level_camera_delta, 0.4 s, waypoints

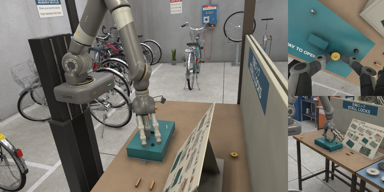R -39 511 818, 1 100 -7, 16 -7 -98, 27, tips 0 -26 176, 30 124 157, 0 24 178, -30 124 157. Base. Camera 599, -4 38 93, 99 10 0

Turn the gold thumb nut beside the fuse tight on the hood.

R500501500501393500501t500499500i500500500m500500500r500501500 B500500500
